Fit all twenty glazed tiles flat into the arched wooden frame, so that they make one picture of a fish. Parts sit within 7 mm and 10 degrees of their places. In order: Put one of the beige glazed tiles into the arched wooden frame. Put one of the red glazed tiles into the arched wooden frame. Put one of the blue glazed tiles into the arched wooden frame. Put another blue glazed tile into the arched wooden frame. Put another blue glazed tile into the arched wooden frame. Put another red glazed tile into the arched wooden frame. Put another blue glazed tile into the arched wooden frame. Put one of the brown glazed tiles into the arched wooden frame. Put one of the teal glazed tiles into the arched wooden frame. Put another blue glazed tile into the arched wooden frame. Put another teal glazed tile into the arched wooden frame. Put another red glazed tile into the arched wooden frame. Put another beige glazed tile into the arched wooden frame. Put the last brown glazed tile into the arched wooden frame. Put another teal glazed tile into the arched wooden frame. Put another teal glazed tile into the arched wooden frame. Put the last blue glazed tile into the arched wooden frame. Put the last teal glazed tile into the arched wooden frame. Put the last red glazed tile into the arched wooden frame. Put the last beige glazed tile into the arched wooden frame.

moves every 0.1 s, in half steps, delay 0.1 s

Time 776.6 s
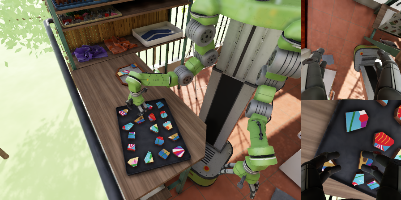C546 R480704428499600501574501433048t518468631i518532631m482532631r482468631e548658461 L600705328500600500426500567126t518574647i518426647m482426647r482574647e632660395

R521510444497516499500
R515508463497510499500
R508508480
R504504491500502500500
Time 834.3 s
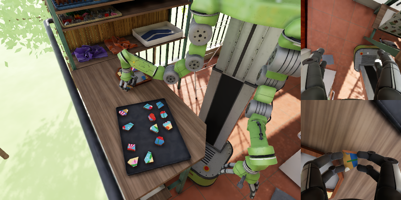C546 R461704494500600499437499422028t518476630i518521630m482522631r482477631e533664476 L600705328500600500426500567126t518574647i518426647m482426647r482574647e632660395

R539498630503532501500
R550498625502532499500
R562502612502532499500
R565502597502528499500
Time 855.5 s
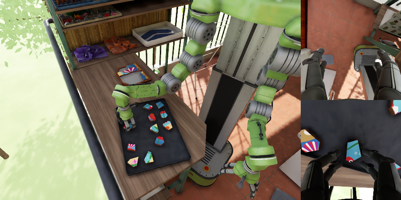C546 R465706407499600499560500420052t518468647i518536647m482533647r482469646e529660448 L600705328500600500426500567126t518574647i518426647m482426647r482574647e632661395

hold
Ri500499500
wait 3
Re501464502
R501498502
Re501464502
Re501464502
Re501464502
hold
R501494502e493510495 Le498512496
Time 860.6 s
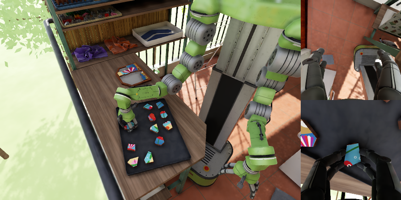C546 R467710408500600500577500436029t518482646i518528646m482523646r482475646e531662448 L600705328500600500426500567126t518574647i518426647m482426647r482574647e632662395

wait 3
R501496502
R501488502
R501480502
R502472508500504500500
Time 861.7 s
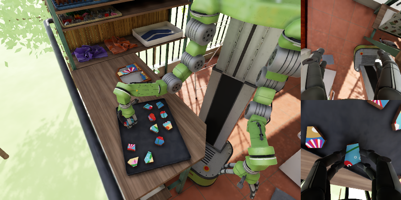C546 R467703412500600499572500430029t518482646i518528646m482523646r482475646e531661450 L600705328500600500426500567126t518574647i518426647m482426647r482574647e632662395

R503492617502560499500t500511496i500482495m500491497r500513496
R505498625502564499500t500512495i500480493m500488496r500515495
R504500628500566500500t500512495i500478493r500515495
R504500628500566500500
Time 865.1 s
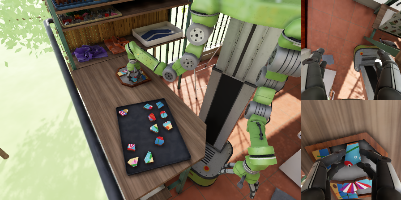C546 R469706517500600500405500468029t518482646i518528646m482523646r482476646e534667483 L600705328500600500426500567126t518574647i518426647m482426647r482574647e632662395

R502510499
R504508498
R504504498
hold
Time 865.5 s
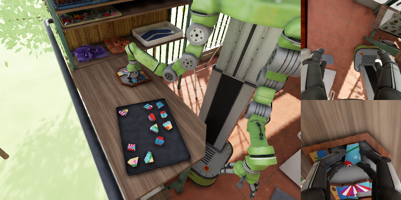C546 R469709517500600500405500468029t518482646i518528646m482523646r482476646e534668483 L600705328500600500426500567126t518574647i518426647m482426647r482574647e632662395

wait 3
Rt500504499i500491498m500498500r500505499
Rt500499500i500499500m500499500r500501500
R503494501i500501500m500501500r500499500
R503488501t500499500i500502500m500502500r500498500
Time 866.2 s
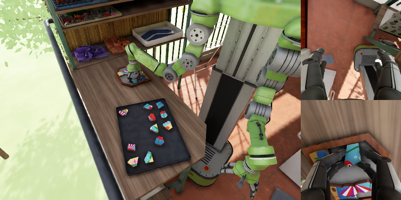C546 R469709517500600500405500468031t518482646i518529647m482523646r482475646e534668483 L600705328500600500426500567126t518574647i518426647m482426647r482574647e632662395

R503482501t500498500i500502500m500503500r500498500
R502478499t500498500i500502500m500503500r500497500
R502472499t500488500i500507500m500508500r500492500
R502468499i500505500
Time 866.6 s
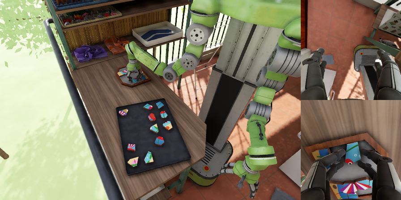C546 R469706517500600500405500468037t518478646i518531647m482526646r482472646e534667483 L600705328500600500426500567126t518574647i518426647m482426647r482574647e632662395

R503472501t500491500i500503500r500496500
R503484501i500499500
Ri500497500
Rm500500501
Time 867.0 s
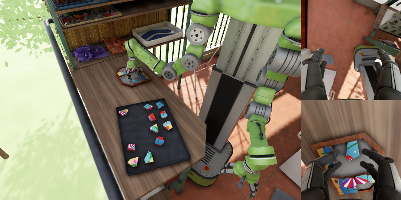C546 R469701517500600500405500468051t518468646i518535647m482533646r482467646e533665483 L600705328500600500426500567126t518574647i518426647m482426647r482574647e632662395

Rr500500501
hold
Ri500501500
Rt500494502i500506501m500506501r500495501
Rt500481504i500519503m500519503r500481503
Rt500469502i500532501m500532501r500468501
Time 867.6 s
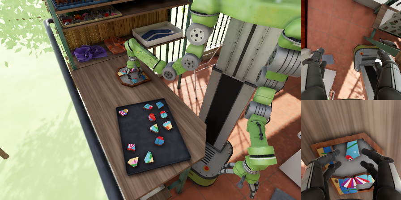C546 R469701517500600500405500468064t518460649i518540648m482539649r482460648e533665483 L600705328500600500426500567126t518574647i518426647m482426647r482574647e632662395

Rt500466497i500534498m500534498r500466498
Rt500478497
Rt500489498
Rt500497499m500504499
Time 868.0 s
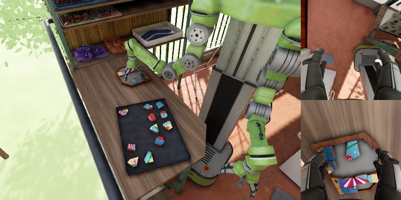C546 R469701517500600500405500468126t518427647i518572647m482571647r482428647e533665483 L600705328500600500426500567126t518574647i518426647m482426647r482574647e632662395

hold
Rt500506500i500497500m500497500r500503500
R502496495499494503500t500511500i500491500m500491500r500509500e505492497 Le500502500
R503496487499486503500t500512500i500488500m500488500r500512500
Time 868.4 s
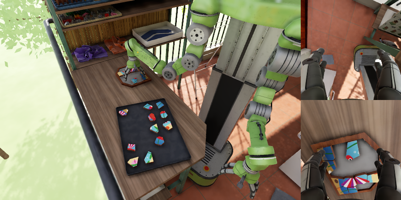C546 R469701516500600500406500467121t518432647i518569647m482569647r482431647e533665483 L600705328500600500426500567126t518574647i518426647m482426647r482574647e632662395

R502498468500466500500t500509500i500489500m500489500r500511500
R501500448502442499500t500506500i500489500m500489500r500511500
R499498427500420500500t500505500i500489500m500489500r500511500
R499498413500406500500t500505500i500489500m500489500r500511500
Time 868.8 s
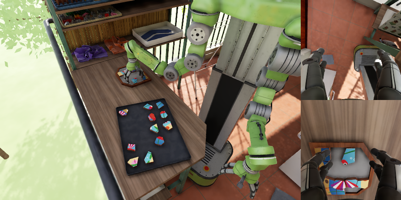C546 R469701507500600500424500435096t518443647i518555647m482555647r482445647e536664479 L600705328500600500426500567126t518574647i518426647m482426647r482574647e632662395

R499498409500400500500t500506500i500489499m500489500r500511499
R500498408500398500500t500507500i500489494m500489495r500511494
R501498410500398500500t500508499i500488489m500489490r500512489
R503498409500398500500t500508498i500487485m500488484r500513485
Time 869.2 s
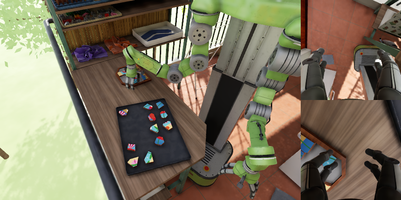C546 R468701488500600501486501401072t518451647i518539641m482540642r482461641e540663473 L600705328500600500426500567126t518574647i518426647m482426647r482574647e632662395

R506498410498398501500t500509494i500496493m500491488r500504493
R507498409497398499500t500509491i500496494m500496493r500504494
R512498409499398498500t500510488m500498498
R515500410500398500500t500509493i500498499r500502499
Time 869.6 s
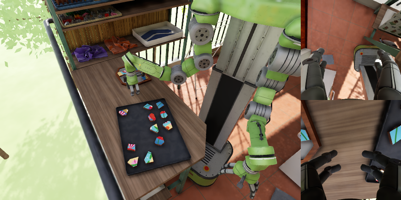C546 R470701469500600501555500416051t518464637i518531631m482531630r482469631e543661468 L600705328500600500426500567126t518574647i518426647m482426647r482574647e632662395

R517500410498398501500t500505501i500494498m500493498r500506498
R520498411498398501500t500498501i500499500m500500501r500501500
R521498413500398500500t500501496i500501500m500501501r500499500
R525498413500400500500t500501497i500499499m500499500r500501499
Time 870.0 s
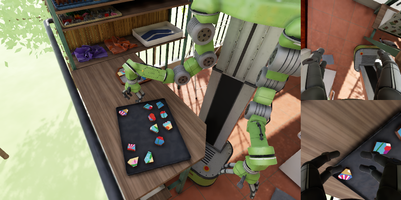C546 R473701453499600501594501466046t518467636i518529630m482528630r482471630e546660466 L600705328500600500426500567126t518574647i518426647m482426647r482574647e632662395

R528500414499400498500t500502496i500502500m500502500r500498500
R531498415497398499500i500501500r500499500
R534500417498398501500m500502500
R537498418498398501500
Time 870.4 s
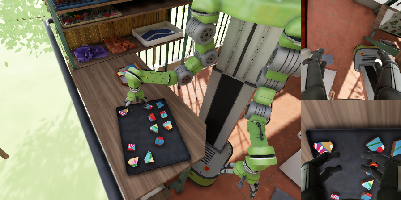C546 R480701433499600501589500545045t518469631i518530630m482530631r482470630e549657462 L600705328500600500426500567126t518574647i518426647m482426647r482574647e632662395

R542500418500398500500
R542498420500398500500
R545498421499398498500
R546498423497398499500
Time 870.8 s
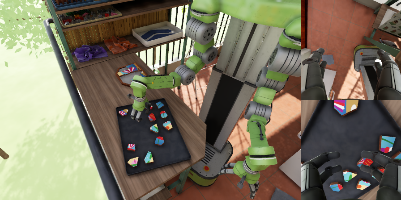C546 R489701416499600501537499593045t518469631i518530630m482531630r482470630e550654459 L600705328500600500426500567126t518574647i518426647m482426647r482574647e632662395

R549500424497400499500
R551500427500400500500
R551498429500400500500
R551498429499400498500
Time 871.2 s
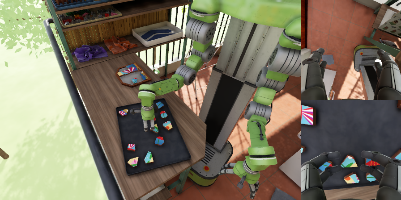C546 R499701401499600501467499594045t518469631i518530630m482531630r482470630e551652456 L600705328500600500426500567126t518574647i518426647m482426647r482574647e632662395

R551502433497406499500
R548508440497414499500
R540514451497428499500
R531518460500442500500
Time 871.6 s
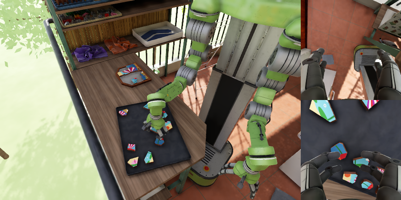C546 R508703388499600500418499558045t518469631i518530630m482531630r482470630e551650451 L600705328500600500426500567126t518574647i518426647m482426647r482574647e632662395

R524522472500458500500
R515522481499470498500
R509516491497484499500
R504510496498492501500
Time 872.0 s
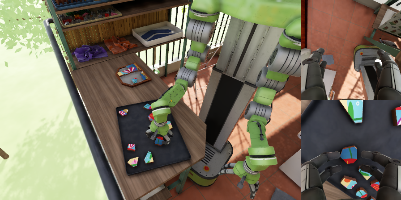C546 R512707383500600500407500537045t518469631i518530630m482531630r482470630e551651449 L600705328500600500426500567126t518574647i518426647m482426647r482574647e632662395

hold
hold
hold
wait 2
R501504502
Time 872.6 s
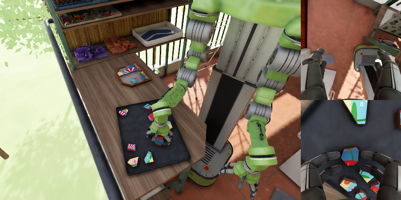C546 R512708383499600500407499536045t518469631i518530630m482531630r482470630e552651449 L600705328500600500426500567126t518574647i518426647m482426647r482574647e632662395

R501510502499502498500
R500516500
R500518500
R501516502
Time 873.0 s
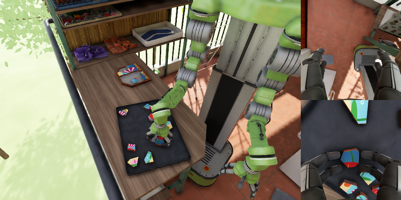C546 R512711383500600500407500537045t518469631i518530630m482531630r482470630e551652449 L600705328500600500426500567126t518574647i518426647m482426647r482574647e632662395

R501510502t500504500i500497500m500497500r500503500
R501506502t500507500i500495500m500495500r500505500
hold
Ri500495500m500495500r500505500
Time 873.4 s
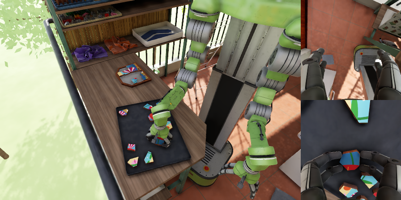C546 R512712383500600500407500537036t518474631i518527630m482527630r482474630e551653449 L600705328500600500426500567126t518574647i518426647m482426647r482574647e632662395

Rt500498499i500501500m500500501r500505500
Rt500499499i500498500m500498500r500502500
Rt500502498i500493497m500493497r500506497
Rt500506497i500489495m500489495r500511495
Rt500507497i500487494m500487494r500513493
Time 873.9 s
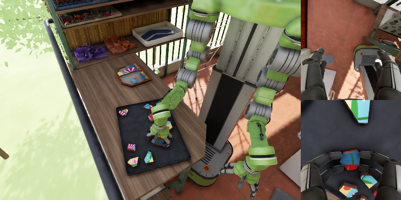C546 R512712383500600500407500537036t518474630i518526630m482526630r482474631e551653449 L600705328500600500426500567126t518574647i518426647m482426647r482574647e632662395

Rt500504499i500491497m500491497r500510496
R501498502
R501490502
R499480503
R495470507500506500500
R488468517500514500500
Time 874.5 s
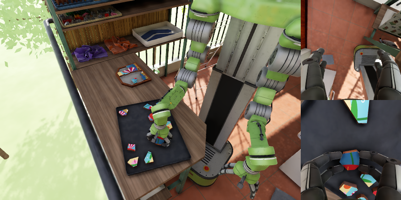C546 R512710383500600500407500537036t518474630i518526630m482525630r482474631e551652449 L600705328500600500426500567126t518574647i518426647m482426647r482574647e632662395

R473472539500534500500
R453478562500554500500
R433486585502576499500
R425492601502590499500t500506497i500490496m500490496r500511495
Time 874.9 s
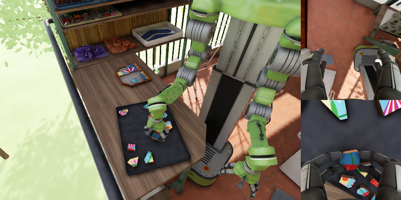C546 R505705392500600499421501562036t518474630i518526630m482525630r482474631e551652454 L600705328500600500426500567126t518574647i518426647m482426647r482574647e632662395

R423498609502596499500i500489495m500489495r500513494
R424500615501598502500t500507497i500487495m500488495r500514494
R429500617503598501500
R435500620503598501500
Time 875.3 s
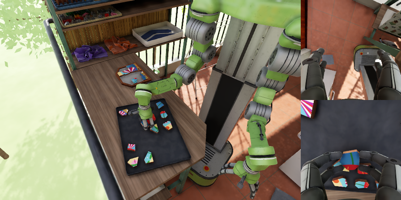C546 R489704414501600499477501597036t518474630i518526630m482525630r482474631e550654460 L600705328500600500426500567126t518574647i518426647m482426647r482574647e632662395

R442498624503598501500
R448500627503600501500
R453498629503600501500
R461500630503598501500
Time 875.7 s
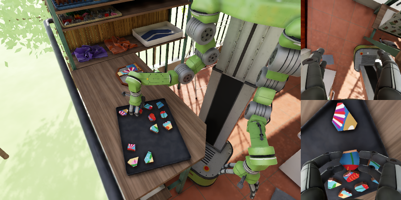C546 R478704435501600499537500593035t518474630i518526630m482525630r482474631e549655463 L600705328500600500426500567126t518574647i518426647m482426647r482574647e632662395

R469500633503598501500
R477500635503598501500
R484498636502598499500
R488498636502598499500
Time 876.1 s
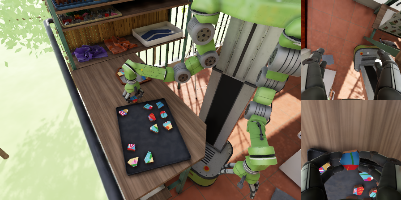C546 R471704462500600499588500547035t518474630i518526630m482525630r482474631e546657467 L600705328500600500426500567126t518574647i518426647m482426647r482574647e632662395

R497500636503598501500
R504500637503598501500
R511498636503598501500
R514498634502596499500
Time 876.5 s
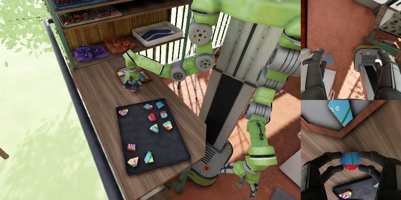C546 R470704493500600499596499472035t518474630i518526630m482525630r482474631e542658475 L600705328500600500426500567126t518574647i518426647m482426647r482574647e632662395

R517500626502590499500
R520502615502582499500
R518506596502570499500
R515508578502558499500
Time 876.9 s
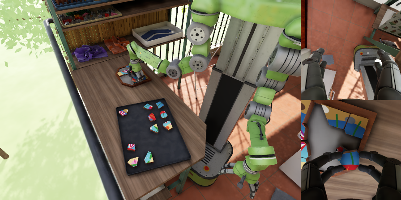C546 R473705518500600499562499421035t518474630i518526630m482525630r482474631e538659483 L600705328500600500426500567126t518574647i518426647m482426647r482574647e632662394

R513508556503542501500
R510508538503528501500
R505506520502514499500t500505498i500491497m500492498r500510496
R503502510502506499500
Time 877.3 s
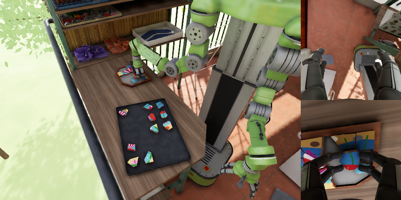C546 R475707528500600499538499407035t518474630i518526630m482525630r482474631e536659486 L600705328500600500426500567126t518574647i518426647m482426647r482574647e632662395

Rm500492497
R503500501i500491496
hold
hold
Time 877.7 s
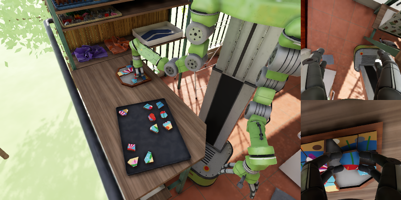C546 R475707529501600500536500407035t518474630i518526631m482525631r482474631e536659486 L600705328500600500426500567126t518574647i518426647m482426647r482574647e632662395

hold
R500498500
R497498499
R496500500
R498504501
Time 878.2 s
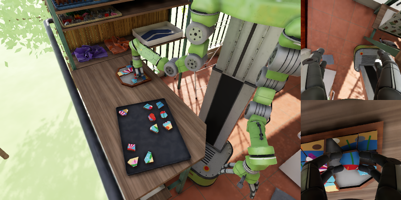C546 R474708529501600500537500407035t518474630i518526631m482525631r482474631e536659486 L600705328500600500426500567126t518574647i518426647m482426647r482574647e632662395

R501506502
R503508501
R504510498
R507508496
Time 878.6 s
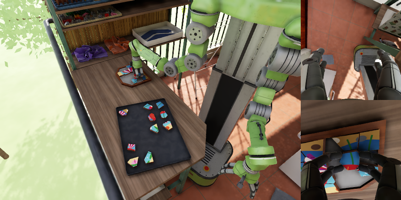C546 R474710529501600500537500407035t518474630i518526631m482525631r482474631e536660486 L600705328500600500426500567126t518574647i518426647m482426647r482574647e632662395

R507504496
R504500500
hold
hold
Rt500502499i500495498m500496499r500505498
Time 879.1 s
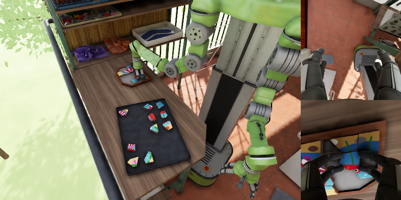C546 R474711529501600500537500407035t518474630i518526631m482525631r482474631e537660486 L600705328500600500426500567126t518574647i518426647m482426647r482574647e632662395

Rt500501500i500499500m500499500r500501500
R502492499t500499500i500501500m500501500r500499500
R502486499501500502500t500498500i500502500m500502500r500498500
R501480493t500497500i500503500m500503500r500497500
